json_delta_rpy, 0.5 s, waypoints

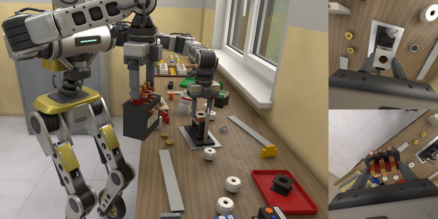R 542 -160 287, 0 0 -100, -31 95 0, 80. L 527 180 103, 0 0 -100, 63 78 0, 47. Base. Camera 976 -629 502, -56 73 -39, 78 62 3

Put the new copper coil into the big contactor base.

{"right": {"position": {"x": -0.6, "y": 0.6, "z": 2.6}, "rotation": {"roll": 0.0, "pitch": -0.1, "yaw": 0.2}, "grip": 0.63}, "left": {"position": {"x": -0.1, "y": -0.1, "z": -12.1}, "grip": 0.37}}
